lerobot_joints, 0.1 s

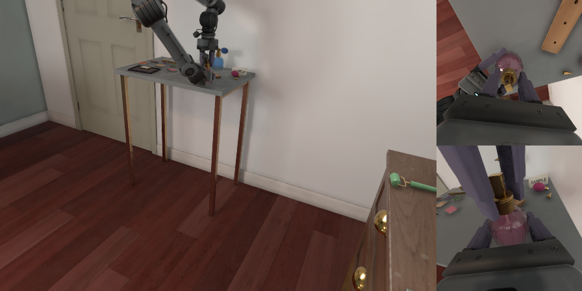R joints 33 -1 -94 32 9 36 -138, 446 158 837, 24 93 -26, 97 -25 0, 72. L joints 51 29 -78 80 -75 -32 74, 446 153 896, 0 0 -100, 87 50 0, 40. Torso joints 601. Base. Camera 397 -1390 1245, 8 88 -46, 100 -6 6
{"right_j1.pos": 32.9, "right_j2.pos": -1.2, "right_j3.pos": -93.9, "right_j4.pos": 32.1, "right_j5.pos": 8.9, "right_j6.pos": 35.7, "right_j7.pos": -138.1, "right_grip.pos": 77, "left_j1.pos": 50.6, "left_j2.pos": 28.5, "left_j3.pos": -77.7, "left_j4.pos": 80.4, "left_j5.pos": -74.7, "left_j6.pos": -31.7, "left_j7.pos": 73.7, "left_grip.pos": 43, "t1.pos": 600.8, "forward.pos": 0.0, "left.pos": 0.0, "turn_left.pos": 0.0}

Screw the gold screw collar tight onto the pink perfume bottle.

{"right_j1.pos": 32.8, "right_j2.pos": -1.4, "right_j3.pos": -93.7, "right_j4.pos": 31.6, "right_j5.pos": 8.9, "right_j6.pos": 36.1, "right_j7.pos": -138.1, "right_grip.pos": 70, "left_j1.pos": 50.3, "left_j2.pos": 28.5, "left_j3.pos": -77.3, "left_j4.pos": 80.4, "left_j5.pos": -74.7, "left_j6.pos": -32.0, "left_j7.pos": 91.2, "left_grip.pos": 24, "t1.pos": 601.0, "forward.pos": 0.0, "left.pos": 0.0, "turn_left.pos": 0.0}
